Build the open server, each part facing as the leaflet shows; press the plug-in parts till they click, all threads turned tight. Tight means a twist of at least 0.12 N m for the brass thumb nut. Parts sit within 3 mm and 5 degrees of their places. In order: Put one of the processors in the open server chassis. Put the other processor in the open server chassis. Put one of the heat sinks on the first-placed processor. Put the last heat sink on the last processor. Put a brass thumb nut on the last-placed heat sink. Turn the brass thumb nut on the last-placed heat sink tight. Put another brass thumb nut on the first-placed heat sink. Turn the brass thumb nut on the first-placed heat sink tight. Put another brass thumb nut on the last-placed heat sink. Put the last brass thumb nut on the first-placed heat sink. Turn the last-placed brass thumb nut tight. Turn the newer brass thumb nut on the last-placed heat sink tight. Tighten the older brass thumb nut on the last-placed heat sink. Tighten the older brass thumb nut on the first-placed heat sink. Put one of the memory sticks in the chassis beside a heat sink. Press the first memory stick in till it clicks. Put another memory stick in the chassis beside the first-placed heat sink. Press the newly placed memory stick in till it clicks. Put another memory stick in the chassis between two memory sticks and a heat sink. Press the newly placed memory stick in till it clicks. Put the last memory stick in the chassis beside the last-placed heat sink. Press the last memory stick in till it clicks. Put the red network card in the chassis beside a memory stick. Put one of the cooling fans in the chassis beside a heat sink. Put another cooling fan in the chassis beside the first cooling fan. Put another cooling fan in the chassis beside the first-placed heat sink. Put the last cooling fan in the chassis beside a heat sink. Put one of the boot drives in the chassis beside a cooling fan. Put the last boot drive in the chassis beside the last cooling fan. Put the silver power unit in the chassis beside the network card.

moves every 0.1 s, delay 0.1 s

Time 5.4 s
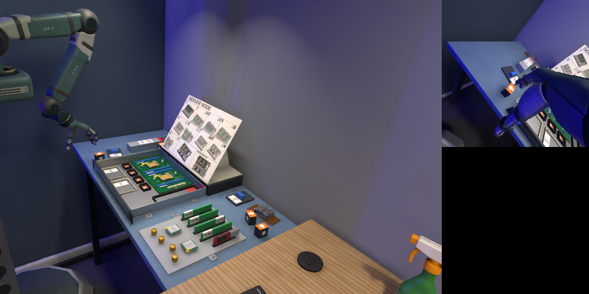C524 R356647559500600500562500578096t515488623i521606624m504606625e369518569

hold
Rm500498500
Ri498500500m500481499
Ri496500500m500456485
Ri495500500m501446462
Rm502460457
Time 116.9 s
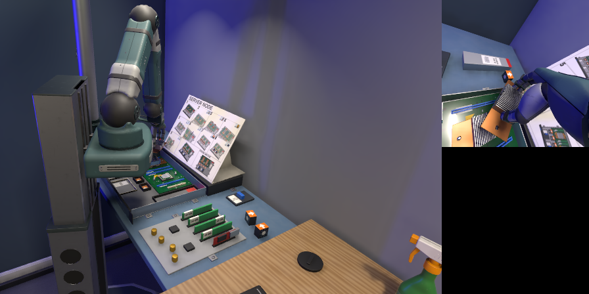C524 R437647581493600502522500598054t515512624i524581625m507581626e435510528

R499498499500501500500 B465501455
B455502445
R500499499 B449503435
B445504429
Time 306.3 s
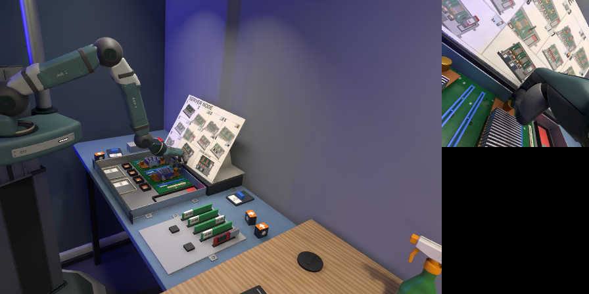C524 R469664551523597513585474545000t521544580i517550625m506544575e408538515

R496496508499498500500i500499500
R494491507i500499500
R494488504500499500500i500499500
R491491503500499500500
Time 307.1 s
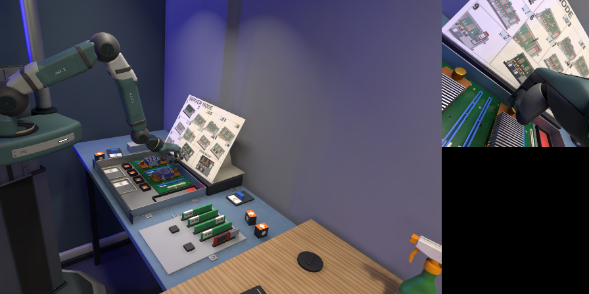C524 R462662555522597513583474549000t521544580i517547624m506544575e405535517

R504506491500502500500
R505502491500502500500
R504501491500502500500
R505501491
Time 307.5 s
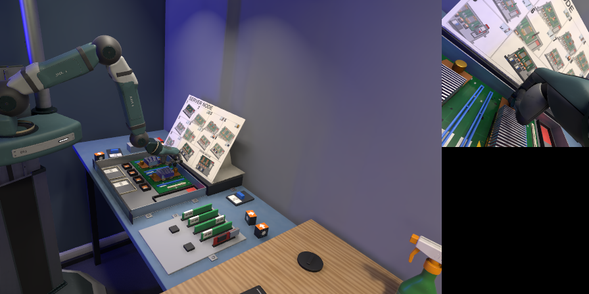C524 R463664553523596513584474547000t521544580i518546624m506544575e406536516

R506501491i499502501
R507501492i499503501
R508501492500501500500i499504501
R509501492
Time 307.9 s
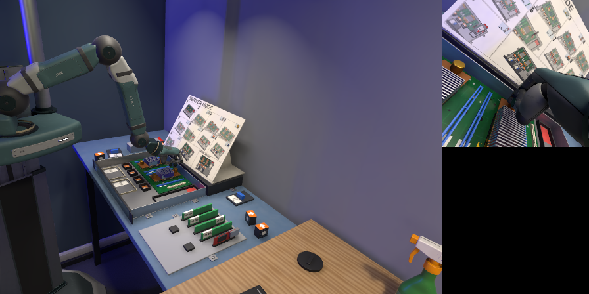C524 R464664554523596513585474546000t521544580i519543623m506544575e406536516

R509501493
R510501493i498505502
R511501494
R511501494i498508503
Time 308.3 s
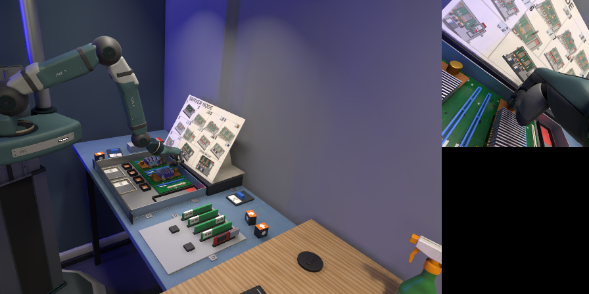C524 R465664554523596513585474546000t521543580i519538621m506544575e407537516

R510501494i497510504
R509501494
R510500495i496514505
R509499496i496516506
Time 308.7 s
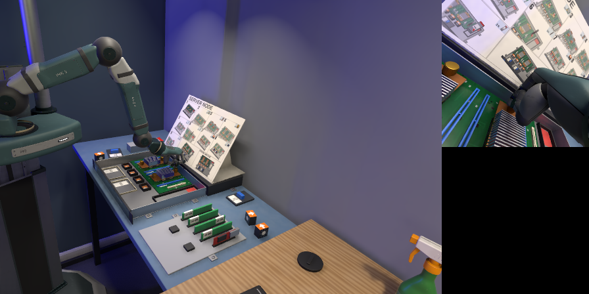C524 R466664555522597513585474546000t521543581i519536620m506544575e407537516

R507497497499499499500i495519507
R498493502499498500500i497510503
R492488508i499502500
R489489509500498500500
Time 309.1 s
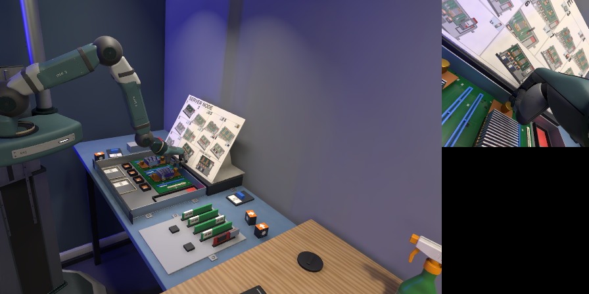C524 R467661554523597513585474547000t521544580i516553626m506544575e406535515

R487495506500497500500i500497499
R489505502i500499500
R492512498i500498500
R499512494500501500500i501496499
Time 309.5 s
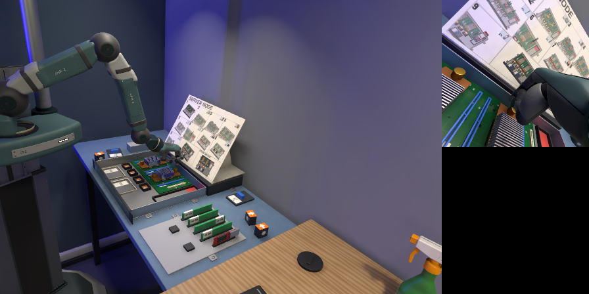C524 R462663555522597513583474549000t521544580i517551625m506544575e405535517

R504506490500502500500i501497499
R505502490500502500500
R505500492500502500500i500499500
R505500492i500498499
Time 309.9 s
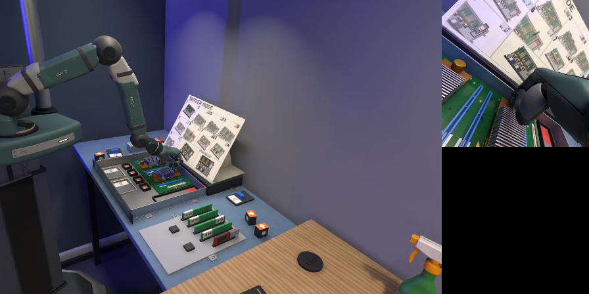C524 R463664553523597513584474547000t521544580i518548625m506544575e406536516

R505500492
R505500492500501500500
R504500492i499500500
R504500491i499499500
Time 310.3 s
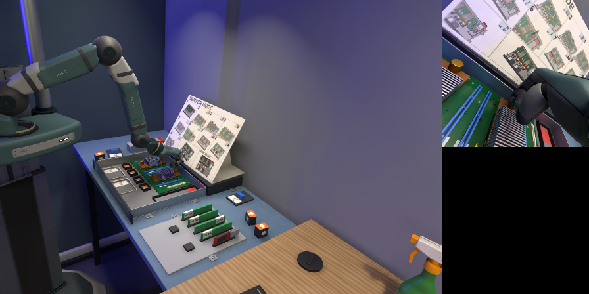C524 R464664553523597513585474547000t521544580i518547624m506544575e407537516

hold
Ri499498499
R505500492i499501500
R506500492i498501500
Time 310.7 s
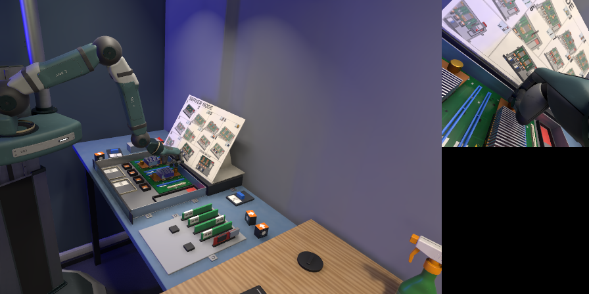C524 R464664554523597513585474546000t521544580i518546624m506544575e407537516

R506500492
R507500493
R507500493i498504501
R506500493
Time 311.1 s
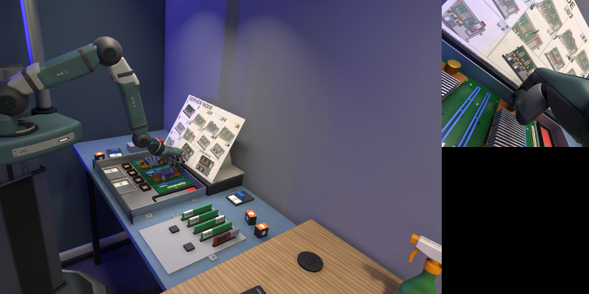C524 R465664554523597513585474546000t521544580i518542622m506544575e407537516

R506500493i497508503
R507499494i497509503
R506500496i497506502
R502499504i499500500
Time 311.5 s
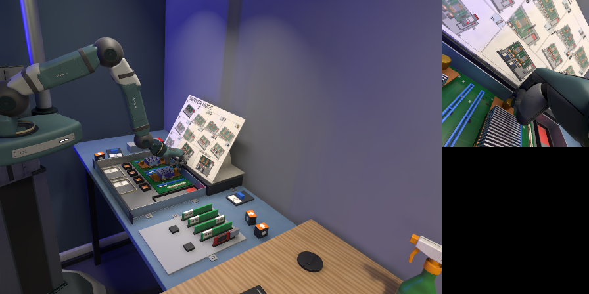C524 R469664551523597512585474545000t521544580i517551625m506544575e408538515

R498498508500499500500i500498500
R497496506500499500500
R497492503500499500500i500498500
R495489503500499500500
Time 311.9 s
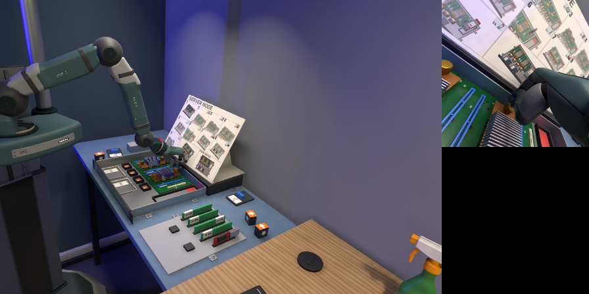C524 R467662554523597513584474547000t521544580i517549625m506544575e407536516

R490491504500498500500
R487495503
R489505500500499500500
R493512497
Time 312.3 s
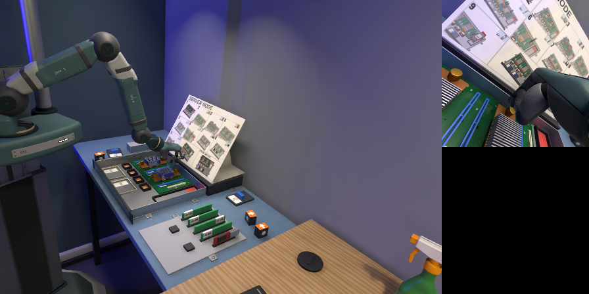C524 R463661555523597513583474549000t521544580i517546624m506544575e405534517

R498512494500501500500
R503506491500502500500
R505502491500502500500
R505501492
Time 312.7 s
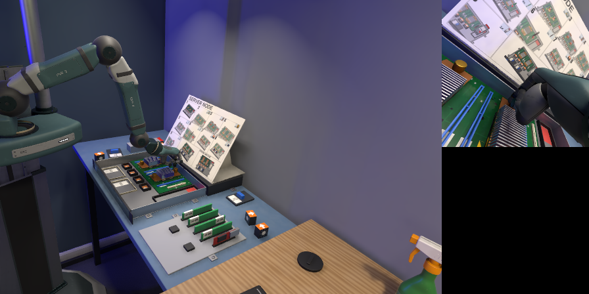C524 R463664554523597513584474547000t521544580i518546624m506544575e406536517

R505501491500501500500
R506501491500501500500
R507501491i499503501
R508501492
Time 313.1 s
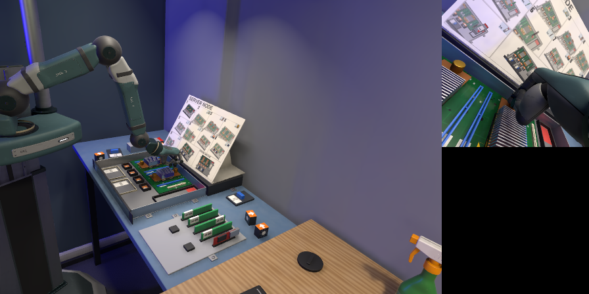C524 R463664554523596513584474547000t521544580i518544623m506544575e407537516

R509501492499501500500
R509501493i498505502
R509501493i498507502
R509501493
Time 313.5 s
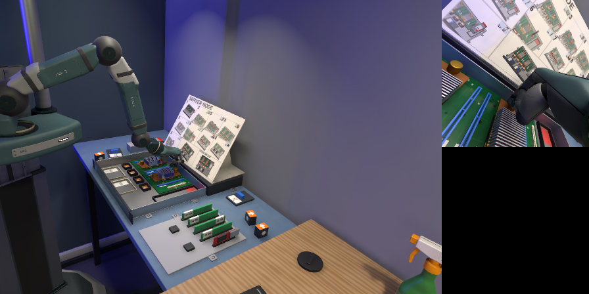C524 R465664554523597513585474546000t521544580i519540621m506544575e407537516

R509501493i497510504
R509500493i497512505
R509500494i496514506
R509500494
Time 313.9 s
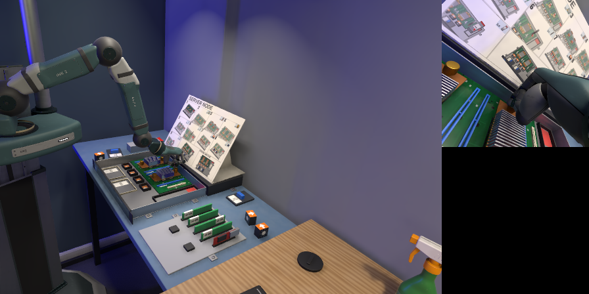C524 R466664555522597513585474546000t521544580i519537620m506544575e407537516

R508498496i496517506
R507496497499499499500i495520507
R498492504i498506502
R492488508500498500500i500501500
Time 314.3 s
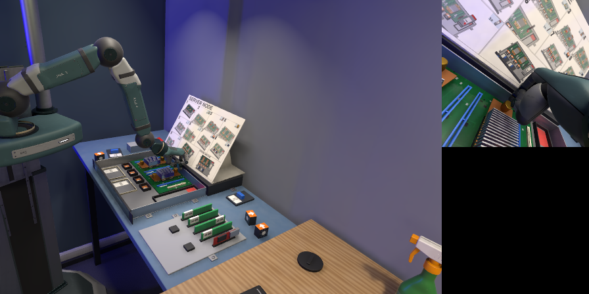C524 R468662553523597512585474546000t521544580i517551626m506544575e407536515

R489490508500498500500
R487495505500498500500i500497499
R491497503
R497499501i500497499
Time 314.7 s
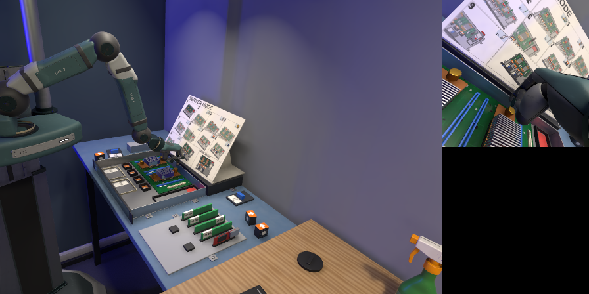C524 R463659556522597513583474549000t521544580i517550625m506544575e404533517

Ri500497499
hold
R500500498
hold
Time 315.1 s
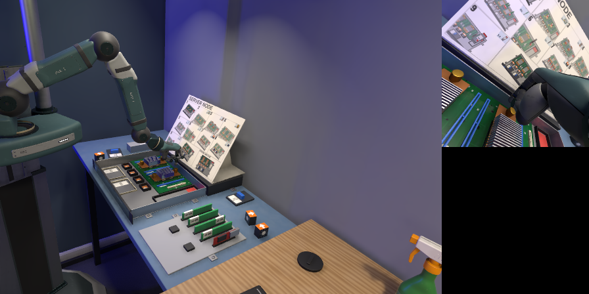C524 R463660556522597513583474549000t521544580i517547624m506544575e404533517

hold
hold
R495492496
R488486490501500499500
R478489482501501498500
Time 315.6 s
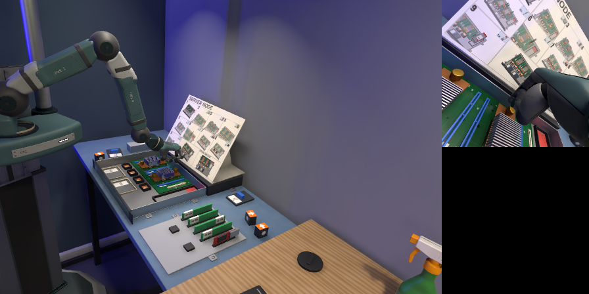C524 R462657555523597513583474549000t521544580i517547624m506544575e403530515

R469497475501501498500
R465500472501501498500
R466501473501501498500
R474508479501501499500
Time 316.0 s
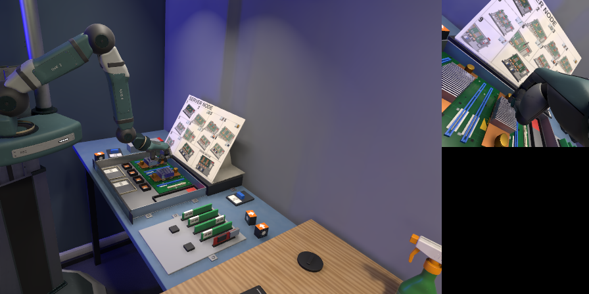C524 R449655544526595514583470547000t521544580i517547624m506544575e402527513

R484514487
R493511494
R498504498500500500500
hold
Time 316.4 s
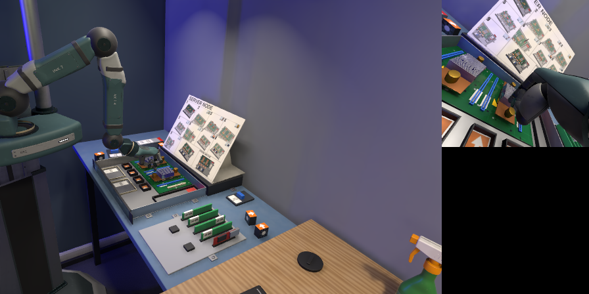C524 R443660540527595515583469546000t521544580i517547624m506544575e404530514

R500500500
hold
hold
hold
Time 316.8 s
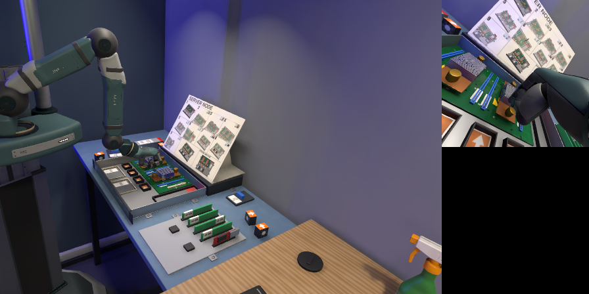C524 R442660540527595515583469546000t521544580i517547624m506544575e404530514

R498507499
R496513498
R499512495500501500500
R503506492500502500500
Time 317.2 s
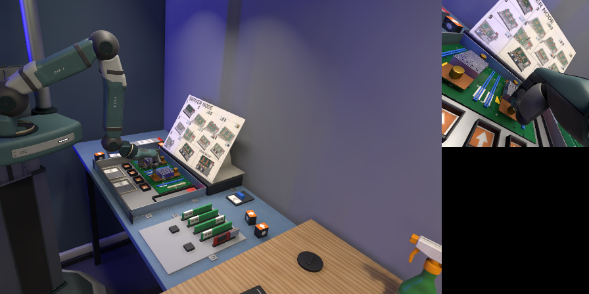C524 R442663539527595515583469546000t521544580i517547624m506544575e406534515

R504502491500502500500
R504500492500502500500i500501500
R504500492
R504500492500501500500i499502501
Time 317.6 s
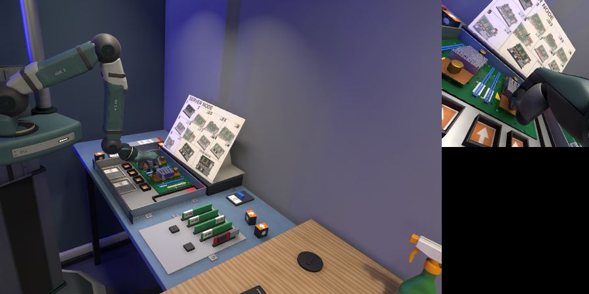C524 R443664538528595514584469544000t521544580i518547624m506544575e407534514

R504500492500501500500i499503502
R505501493i499502501
R505501493
R504500494
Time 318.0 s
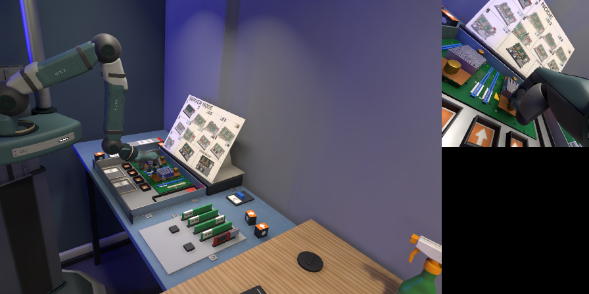C524 R444664537528595514585469543000t521544580i517551626m506544575e407535513

R501500500i500496499
R500499504i500496499
R500499504500499500500i500495498
R500497503i500495498
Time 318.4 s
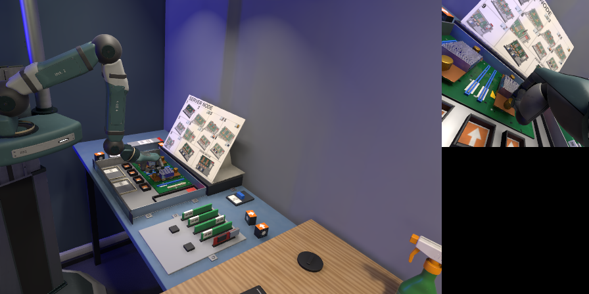C524 R445664537528595514585469543000t521544580i517550625m506544575e407535513

R499492503500499500500i500496499
R497488504i500499500
R493489504500498500500i500499500
R490494505500498500500i500501500
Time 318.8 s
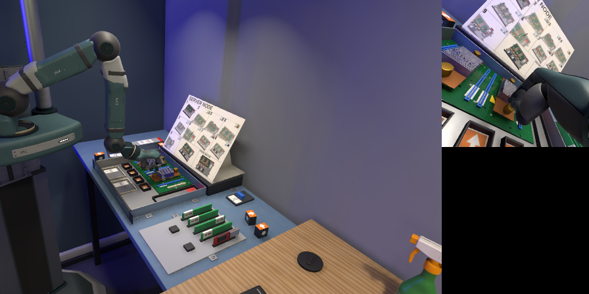C524 R445661538527595515584469544000t521544580i517547624m506544575e405531513

R491505503500498500500
R493512500
R498512495500501500500i500499500
R503506492500502500500
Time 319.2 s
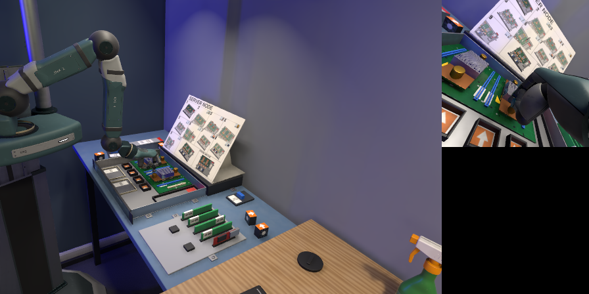C524 R441663539527595515583469546000t521544580i517547624m506544575e406534515

R505502491500502500500i500501500
R505501492500502500500
R505501492
R504500492500501500500i499502501
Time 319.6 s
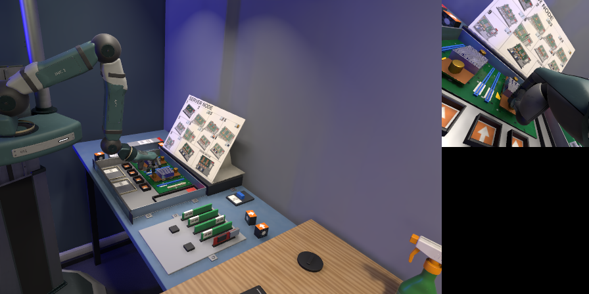C524 R442664538528595515584469544000t521544580i518545623m506544575e407535514

R505500492
R506501493i499503501
R507501493i498505502
R507501494i498506502
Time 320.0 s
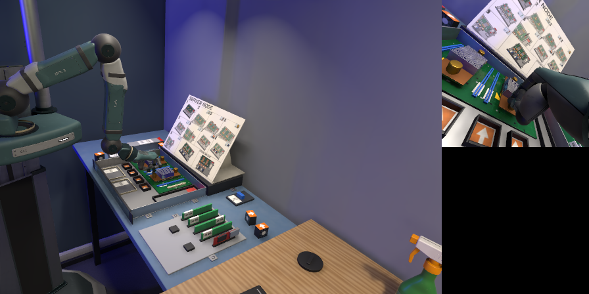C524 R443664538528595515585469543000t521544580i518544623m506544575e407535514

R507501494i498507502
R507500494
R507499495i497508503
R506498496i496512504
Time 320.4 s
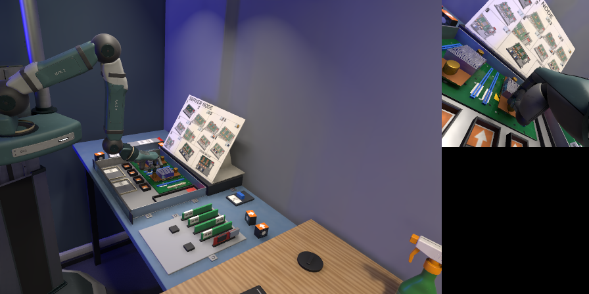C524 R444664538527595514585469543000t521543580i518542623m506544575e407534513

R504493497
R498488503500498500500i498505501
R492489510499497500500
R489495510500497500500i498502500
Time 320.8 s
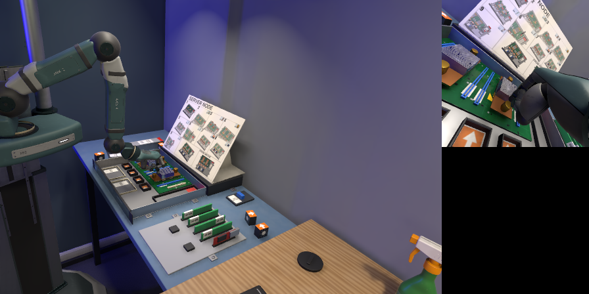C524 R444660538527595514584469544000t521544580i517552626m506544575e405531513

R490505504500498500500i500498499
R492512499i500497499
R497511495500501500500i500501500
R503506492500502500500i500502501
